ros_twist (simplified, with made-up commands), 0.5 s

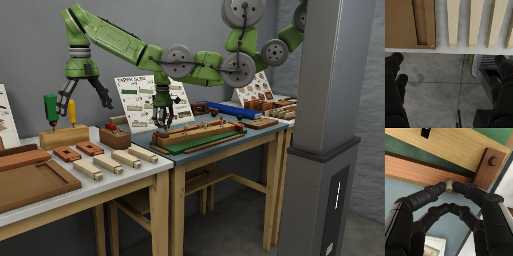R 560 112 79, 0 0 -100, -28 96 0, 6, tips 19 -10 146, 18 12 146, -18 5 145, -18 -5 145. L 411 528 243, 0 0 -100, 0 -100 0, 126, tips 18 74 147, 18 -74 147, -18 -74 147, -18 74 147. Base. Camera -467 908 436, 70 -66 -27, -69 -73 1

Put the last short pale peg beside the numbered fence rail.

right_twist: {linear: {x: -0.001, y: 0.000, z: -0.027}, angular: {x: 0.00, y: 0.00, z: 0.00}}
right_gripper: {position: 0.000}
right_thumb: {thumb_x: 0.000, thumb_y: 0.000, thumb_z: 0.000}
right_index: {index_x: 0.000, index_y: 0.000, index_z: 0.000}
right_middle: {middle_x: 0.000, middle_y: 0.000, middle_z: 0.000}
right_ring: {ring_x: 0.000, ring_y: 0.000, ring_z: 0.000}
left_twist: {linear: {x: 0.000, y: 0.000, z: 0.000}, angular: {x: 0.00, y: 0.00, z: 0.00}}
left_gripper: {position: 0.126}
left_thumb: {thumb_x: 0.000, thumb_y: 0.000, thumb_z: 0.000}
left_index: {index_x: 0.000, index_y: 0.000, index_z: 0.000}
left_middle: {middle_x: 0.000, middle_y: 0.000, middle_z: 0.000}
left_ring: {ring_x: 0.000, ring_y: 0.000, ring_z: 0.000}
cmd_vel: {linear: {x: 0.000, y: 0.000}, angular: {z: 0.000}}
